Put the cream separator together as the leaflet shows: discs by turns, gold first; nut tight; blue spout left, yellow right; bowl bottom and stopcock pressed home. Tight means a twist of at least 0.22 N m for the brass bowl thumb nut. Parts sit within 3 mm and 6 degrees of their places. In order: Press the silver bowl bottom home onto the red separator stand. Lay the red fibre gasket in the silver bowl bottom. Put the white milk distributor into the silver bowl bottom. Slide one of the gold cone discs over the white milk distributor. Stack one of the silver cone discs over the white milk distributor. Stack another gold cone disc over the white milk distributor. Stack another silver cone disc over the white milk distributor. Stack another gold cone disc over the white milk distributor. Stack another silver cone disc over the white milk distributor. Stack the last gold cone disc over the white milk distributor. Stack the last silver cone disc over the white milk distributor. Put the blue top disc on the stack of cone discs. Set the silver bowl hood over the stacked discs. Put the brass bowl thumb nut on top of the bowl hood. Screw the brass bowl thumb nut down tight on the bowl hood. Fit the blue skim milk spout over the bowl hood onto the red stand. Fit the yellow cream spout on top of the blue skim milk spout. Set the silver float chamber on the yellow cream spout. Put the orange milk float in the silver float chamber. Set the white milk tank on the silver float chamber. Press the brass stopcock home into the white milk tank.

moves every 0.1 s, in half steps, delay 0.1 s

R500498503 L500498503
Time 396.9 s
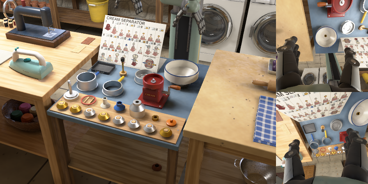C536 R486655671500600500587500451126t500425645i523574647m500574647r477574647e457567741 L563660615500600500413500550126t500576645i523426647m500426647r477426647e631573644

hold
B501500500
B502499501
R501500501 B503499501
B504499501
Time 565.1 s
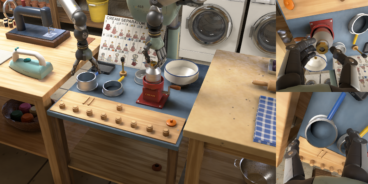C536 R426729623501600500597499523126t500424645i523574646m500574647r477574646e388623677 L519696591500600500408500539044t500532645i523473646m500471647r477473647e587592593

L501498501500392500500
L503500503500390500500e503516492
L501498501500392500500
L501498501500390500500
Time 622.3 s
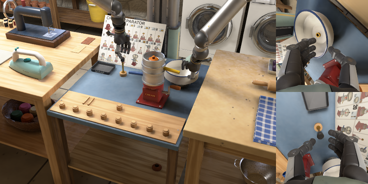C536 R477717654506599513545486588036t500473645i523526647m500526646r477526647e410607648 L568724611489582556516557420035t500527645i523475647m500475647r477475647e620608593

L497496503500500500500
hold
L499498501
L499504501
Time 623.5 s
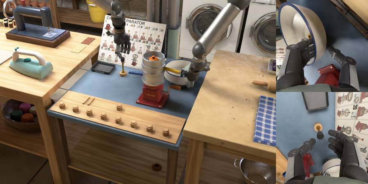C536 R477717654506599513545486588036t500473645i523526647m500526646r477526647e410607648 L567738610489582557516558420035t500527645i523475647m500475647r477475647e613617592

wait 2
Lt500498500i500502500m500503500r500502500
Lt500495500i500505500m500505500r500505500
Lm500505500r500505500
Lt500495500i500505500m500506500r500505500
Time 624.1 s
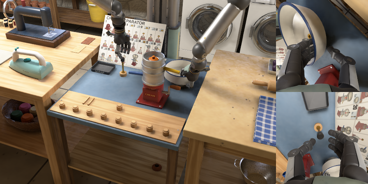C536 R477717654506599513545486588036t500473645i523526647m500526646r477526647e410607648 L567738610489582556516557420027t500524645i523479647m500479647r477479647e613617592

Lt500496500i500505500m500506500r500505500
Lt500496500i500505500m500506500r500505500
L500500503t500496500i500505500m500506500r500505500
Lt500496500i500505500m500506500r500505500
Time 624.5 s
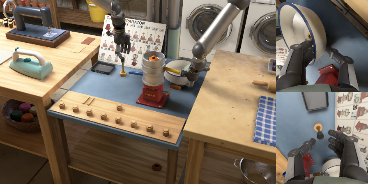C536 R477717654506599513545486588036t500473645i523526647m500526646r477526647e410607648 L567738610489582556516557420016t500519645i523484647m500485647r477484647e613617592

Lt500496500i500505500m500506500r500505500
Lt500496500i500501500m500506500r500501500
L500498500t500496500m500506499
Lt500496500m500506499
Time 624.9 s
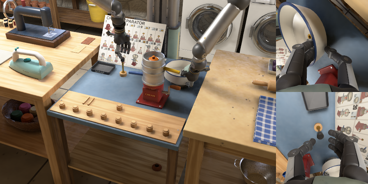C536 R477717654506599513545486588036t500473645i523526647m500526646r477526647e410607648 L567738610489582556516558420006t500515645i523487647m500491647r477486647e613617592

Lt500496500m500501499
Lt500499500i500501500m500502499r500502499
Lt500485492i500509496m500510495r500510496
Lt500472483i500517493m500519491r500518493
Lt500465476i500521490m500523488r500521490
Lt500468477
Lt500468478m500522488r500520490
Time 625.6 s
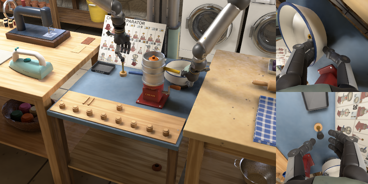C536 R477717654506599513545486588036t500473645i523526647m500526646r477526647e410607648 L567738610489582556516557419000t500509642i523490646m500494646r477489646e613617592

hold
Lt500470479
hold
hold
L498496504
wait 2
L499494501
L499482501
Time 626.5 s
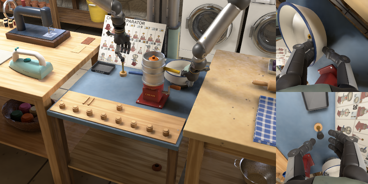C536 R477717654506599513545486588036t500473645i523526647m500526646r477526647e410607648 L567738610489582556516557419000t500509642i523490646m500493646r477489646e613617592

L499466501t500470480i500520490m500523487
L499452501
L497442503
L496428498t500471481r500521489e518458499
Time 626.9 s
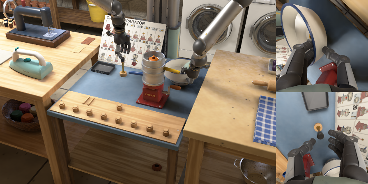C536 R477717654506599513545486588036t500473645i523526647m500526646r477526647e410607648 L566730610489582555516557419000t500508642i523489646m500493647r477489646e618611593

L493414496e518452499
L489410494e517454501
L485410492
L479410487
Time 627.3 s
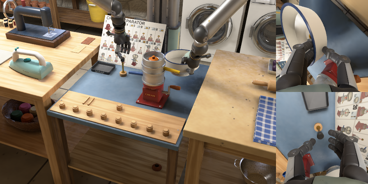C536 R477717654506599513545486588036t500473645i523526647m500526646r477526647e410607648 L565713609489583555516556419000t500508642i523489646m500493647r477489646e623601594

L478412485
L475412482
L475414482503502500500
L474416483
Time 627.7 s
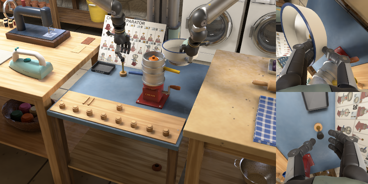C536 R477717654506599513545486588036t500473645i523526647m500526646r477526647e410607648 L560694605489583555516556419000t500508642i523489646m500493647r477489646e625593594

L470414482e483462488
L465418478t500472482i500521489m500524486e469452485
L463422475e461442482
L456426467503502500500e450438478
